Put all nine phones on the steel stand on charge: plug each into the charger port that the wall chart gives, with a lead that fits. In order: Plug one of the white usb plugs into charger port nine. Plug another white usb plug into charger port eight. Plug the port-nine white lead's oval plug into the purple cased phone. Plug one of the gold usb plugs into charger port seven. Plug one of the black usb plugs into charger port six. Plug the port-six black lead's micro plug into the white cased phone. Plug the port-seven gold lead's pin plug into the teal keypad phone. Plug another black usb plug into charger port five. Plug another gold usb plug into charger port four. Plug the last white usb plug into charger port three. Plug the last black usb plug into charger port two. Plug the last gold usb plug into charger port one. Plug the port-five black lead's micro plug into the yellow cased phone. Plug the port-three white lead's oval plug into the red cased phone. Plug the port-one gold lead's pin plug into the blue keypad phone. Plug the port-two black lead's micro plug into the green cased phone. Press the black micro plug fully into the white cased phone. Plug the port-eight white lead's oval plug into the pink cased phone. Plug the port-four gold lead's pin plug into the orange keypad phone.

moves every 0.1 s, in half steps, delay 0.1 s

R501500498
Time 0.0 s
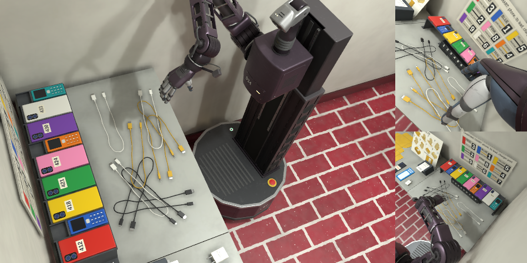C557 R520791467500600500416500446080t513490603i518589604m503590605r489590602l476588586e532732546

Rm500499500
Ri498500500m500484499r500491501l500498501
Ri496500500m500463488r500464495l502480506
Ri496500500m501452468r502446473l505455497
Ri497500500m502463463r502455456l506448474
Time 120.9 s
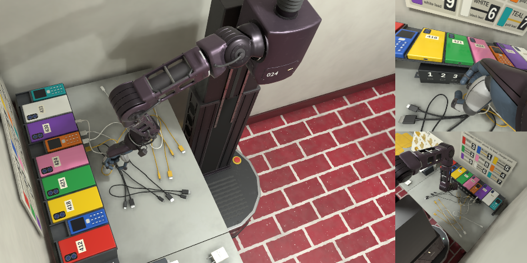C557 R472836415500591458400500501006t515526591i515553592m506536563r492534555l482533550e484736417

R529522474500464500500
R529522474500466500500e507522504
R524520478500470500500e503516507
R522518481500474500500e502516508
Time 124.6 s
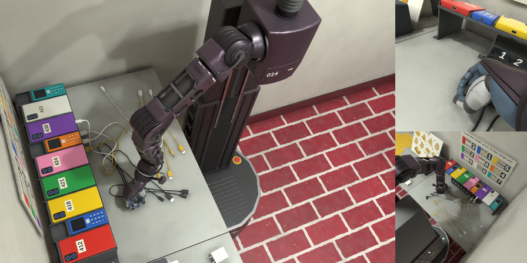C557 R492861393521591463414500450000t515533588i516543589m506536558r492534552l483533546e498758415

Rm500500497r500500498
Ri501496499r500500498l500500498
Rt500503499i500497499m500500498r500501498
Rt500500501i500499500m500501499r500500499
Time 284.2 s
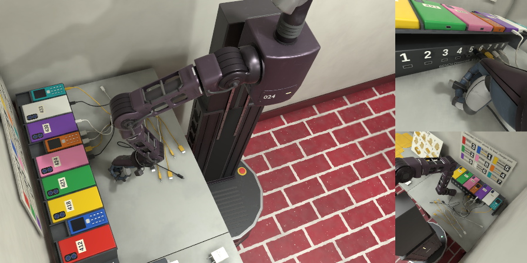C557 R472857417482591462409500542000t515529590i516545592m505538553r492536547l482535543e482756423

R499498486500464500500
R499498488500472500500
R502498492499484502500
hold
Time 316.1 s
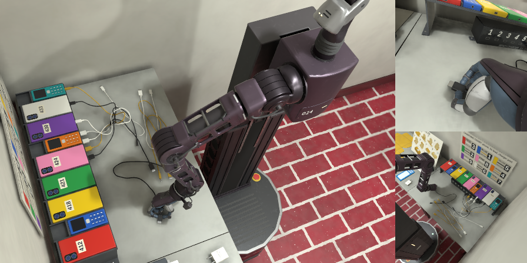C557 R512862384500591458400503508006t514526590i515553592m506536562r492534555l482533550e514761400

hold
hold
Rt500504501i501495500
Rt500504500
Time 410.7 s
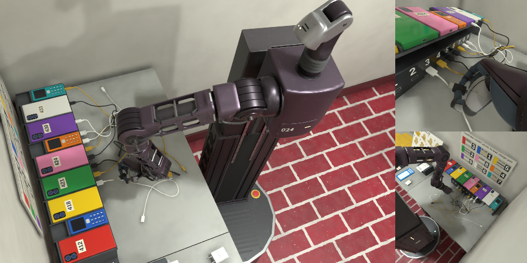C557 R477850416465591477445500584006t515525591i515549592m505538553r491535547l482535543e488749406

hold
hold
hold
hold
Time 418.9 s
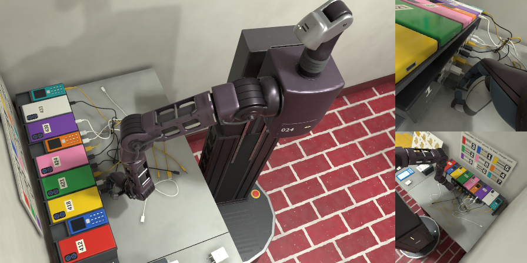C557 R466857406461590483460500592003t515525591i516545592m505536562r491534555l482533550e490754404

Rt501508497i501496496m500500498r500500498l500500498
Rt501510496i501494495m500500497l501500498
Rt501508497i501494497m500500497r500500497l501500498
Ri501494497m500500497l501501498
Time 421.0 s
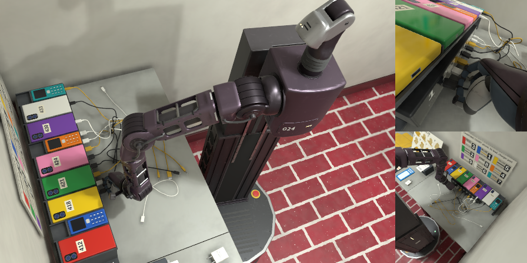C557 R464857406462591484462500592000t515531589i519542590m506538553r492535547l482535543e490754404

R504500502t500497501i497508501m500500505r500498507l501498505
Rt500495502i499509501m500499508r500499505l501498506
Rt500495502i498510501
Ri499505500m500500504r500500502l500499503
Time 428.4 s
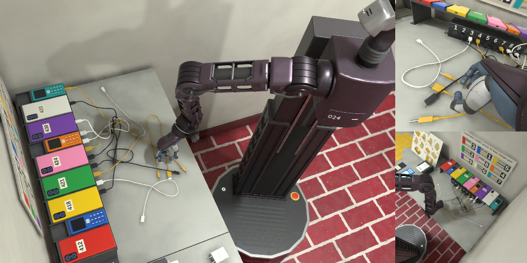C557 R516854436510590459403500476008t515525590i515554591m506537562r492534555l482533550e528750452

R502532498t500501499i501497499l500500499
R502524498t500501500i500499500l500500499
R502516498t500503499i501497499
R502510498t500500501i500501500l500500501
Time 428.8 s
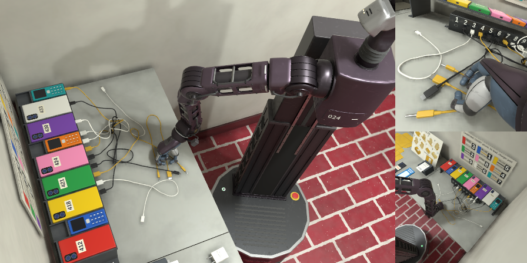C557 R516861436510590459403500477006t515525590i515552591m506537562r492534555l482533550e531757453

Rt500501500l500500501
hold
R500500498i499501501
hold
Rt499500501
Rt499502501i500497501
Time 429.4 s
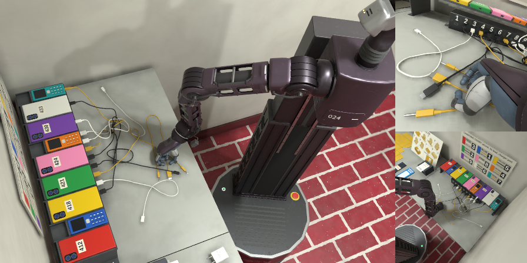C557 R516862436510590459403500477006t515526590i515553591m506537562r492534555l482533550e532758453

Rt500504500i501496500
Ri501495500
Rt500503500i501495500
Rt499502500i500495500
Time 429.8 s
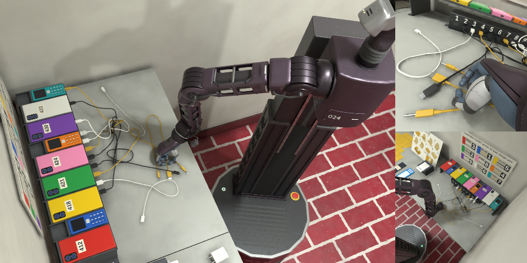C557 R516862436510591459403500477001t515529590i516548592m506537562r492534555l482533550e532758453

Rt499502500i500495500
Rt499503500i500496500
Rt500504500i501496499
Ri501496499
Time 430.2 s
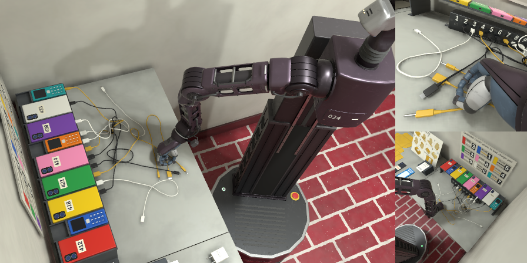C557 R516862436510590459403500477000t515532590i516543592m506537562r492534555l482533550e532758453

Rt500504500i501495498
Rt500502500i500498499
Rt500503499i500497498l500500499
Rt500505497i501495496m500500497r500500497l501500498
R499500510
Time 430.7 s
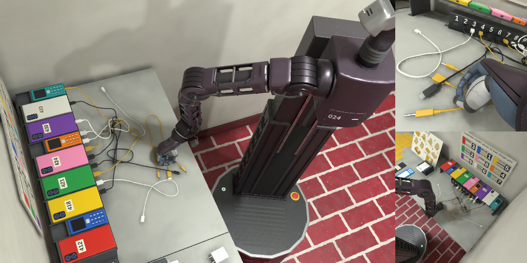C557 R516862437510590459403500477000t515532591i516543592m506537562r492534555l482533550e532758453

R495498524i501495497l501500498
R493496535m500500497r500500498l500500498
R493496541t500503499i500496498r500500498l500500498
R493498535m500500497r500500498l500500498
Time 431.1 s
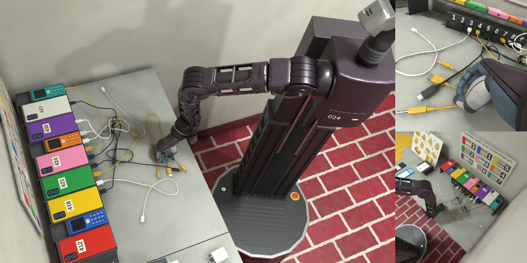C557 R515862441510590459403500477000t515532591i516543592m506537559r492534552l483533548e532758455

R497500526m500500499r500501499l500501499
R498500514
hold
hold
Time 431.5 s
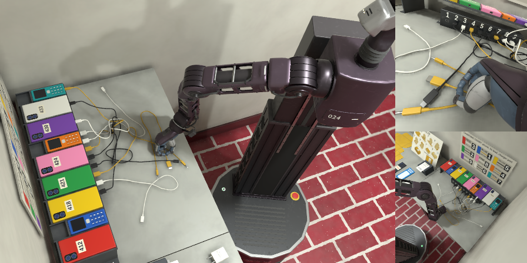C557 R513862447510590459403500477000t515532591i516543592m506537556r492535551l482534546e533759457

Rm500500501
hold
Rt500502499i501497498
Rt500498499i500503499m500500502r499500502l500500501
Rt499491501i498511499m500500504r499500503l500500502
Rt499489501i498514500m500500505l500500502
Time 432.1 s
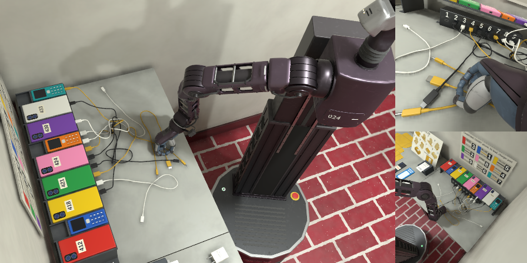C557 R513862447510590459403500477000t515531590i516544591m506537558r492535551l482534546e533759457

Ri498512500r500500502
Rt500494500r500500502l500500501
Rt500496499l500500501
hold
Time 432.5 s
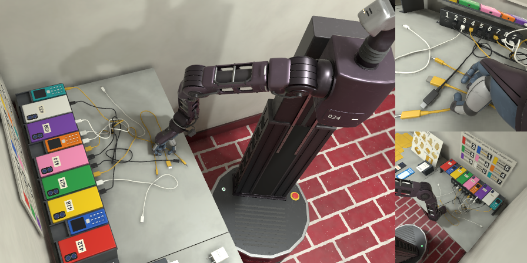C557 R513861447510590459403500477013t514521591i514558591m506537562r491535554l482534548e533759457

Rt500500499r500499501
Rt500501500l500499501
R502490498
R502468498
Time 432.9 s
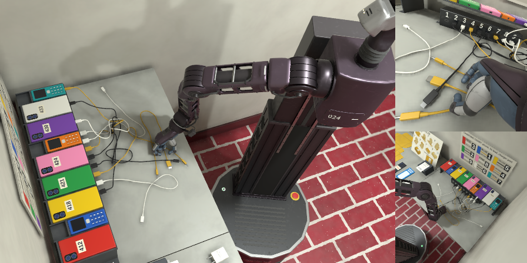C557 R513861447510590459403500477014t514521590i514558591m506537562r491534556l482533549e533759457

R500446498500498500500l501500500
R498434498l501500500
R500436498500498500500
R500448498500498502500
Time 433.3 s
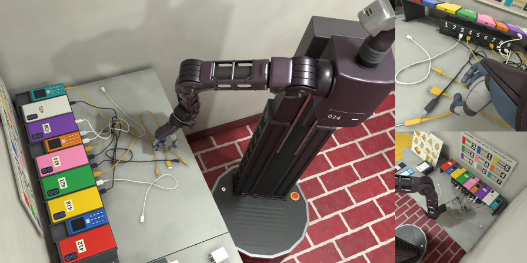C557 R513851447510591459403500476014t514521590i514558591m506537562r491534556l482533550e529751455

R500464498
R500482500
hold
hold
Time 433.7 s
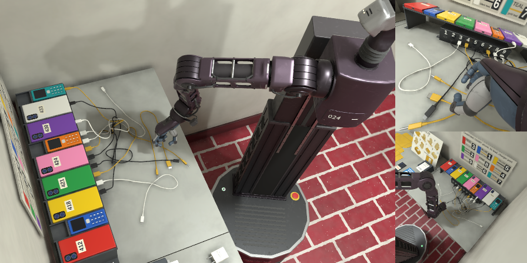C557 R513844447510591459403499475014t514521590i514558591m506537562r491534556l482533550e526744453

hold
R507500495502490500500t500501500i500499500
R509502491502482502500t500503499i500497499m500500498r500500498l500500499
R511504489503472504500t500501500i500499500m499500500r500500499l500499500
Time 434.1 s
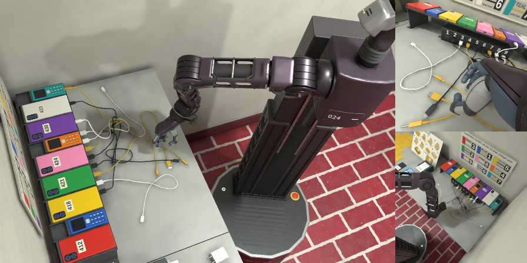C557 R513845447511591460404499471013t514521590i514558591m506537562r491534556l482533550e526744453

R515506490503466504500t500503499i500497499m500500498r500500498l500500499
R516506488503464504500t500499500i500499500m500500501r500500501l500500501
R514506488503464504500t500503499i500497499m500500499r500500499l500501499
R514506488503464504500t500499501i500501501m500500501r500500501l500500501
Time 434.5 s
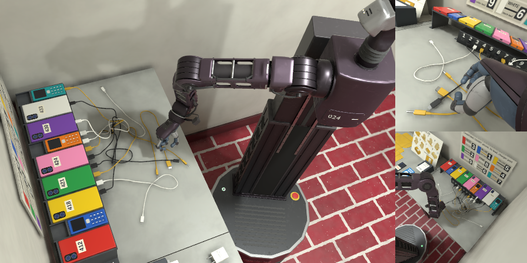C557 R516846445517592465414497450010t514523590i515555591m505537561r491534555l482533549e526745453

R513506490503464504500t500501500i500498500
R513508490503462504500t500499501i500501501
R511508489503462504500
R511508489503462504500
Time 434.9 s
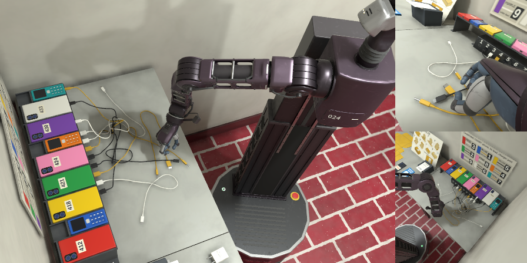C557 R518848443523594473430496428009t514524590i515555591m505537562r491534555l482533550e527746453

R511508491505464505500
R511510491505464505500
R511510491503464504500
R511512491503462504500
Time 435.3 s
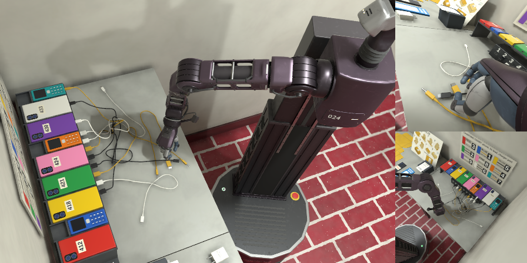C557 R520850442525595482451497413010t514523591i515555592m505537562r491534555l482533550e527747453

R509512491503464506500
R507514491503464506500
R507516493503464504500
R507516493505464505500
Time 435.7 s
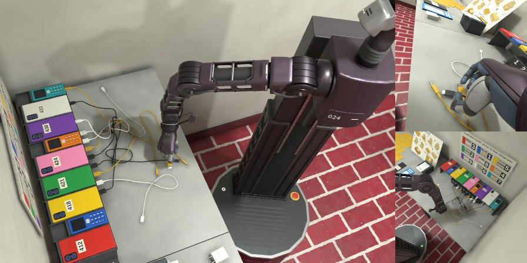C557 R522853441525596491476497403010t514523591i515555592m505537562r491534555l482533550e528749452

R507516495505464505500
R507514495503468504500
R507514495501474504500
R504518497502486502500
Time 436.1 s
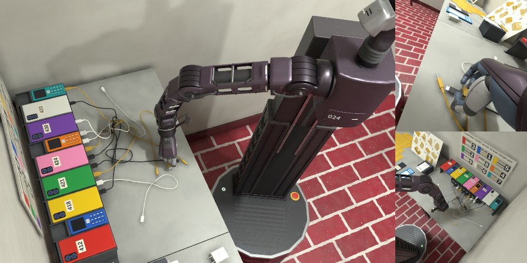C557 R523857440523597499500499400010t514523591i515555592m505537562r491534555l482533550e529753451

R504524497502494500500
R504522499
R502516498
hold
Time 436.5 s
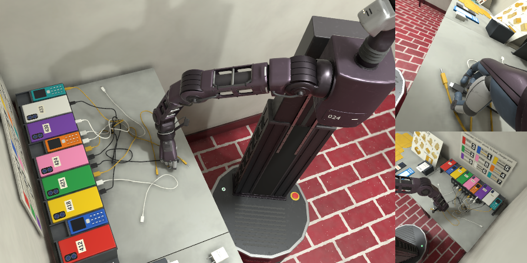C557 R523861440523597501505500400010t514523591i515555592m505537562r491534555l482533550e531757451

R502502496
hold
hold
Rt501501500
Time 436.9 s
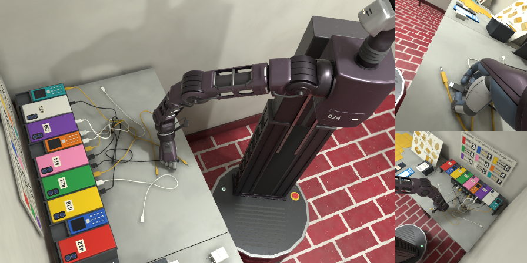C557 R523862440523597501505500400010t514523590i515555592m505537562r491534555l482533550e531759451

Rt500504500i500496500
Rt500505500i500495500
hold
Ri501495500
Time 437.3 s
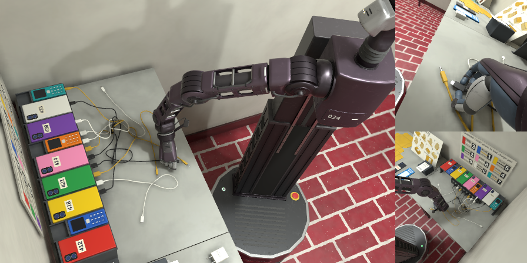C557 R523862440523597501505500400005t514527591i515552592m505537562r491534555l482533550e531759451

Ri500495500
Rt500498499i500498499
Rt501505497i501493496m500500499r500500499l501500499
Rt501511494i502489493m500500497r500500497l501500498
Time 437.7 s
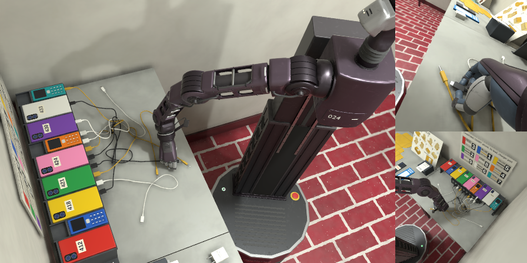C557 R523862440523597501505500400004t514526590i515549592m505537562r491534555l482533550e531759451

Rt502513494i503488493
R502498500501500492500m500500497l501500498
R502498500500500484500t501508497i501493497m500500498r500500498l501500498
R500496498501500478500t501508497i501493497m500500498r500500498
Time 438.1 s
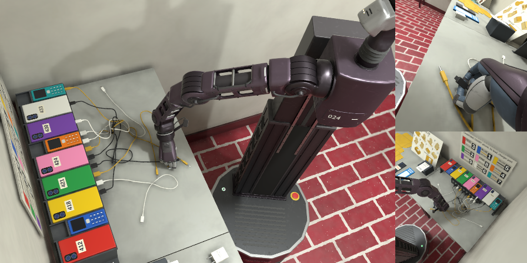C557 R523862440526596501505500400000t515533588i517542588m506537558r492533553l483533548e532759451

R502496498501500476500t501509497m500500498r500500498l500500498
R502492498500500482500t501510495i501492495m500500498r500500498l500500498
R504488499i501491495m500500498r500500498
R502478498501500496500t501510495m500500498r500501498l500501498
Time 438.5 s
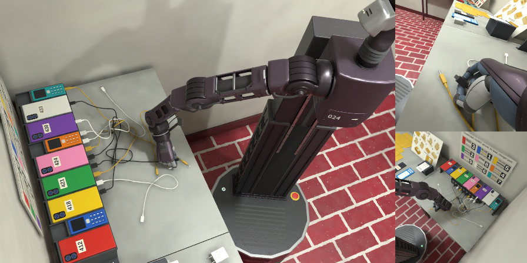C557 R524861440540592502505500400000t515534589i517542590m506537555r492533550l482533545e535766451

R502468498501500496500t501511494i502490494m500500498r500501498
R502474498501500496500m500501498
Rt501512493i502489493r500501499l500501499
Rt502512493
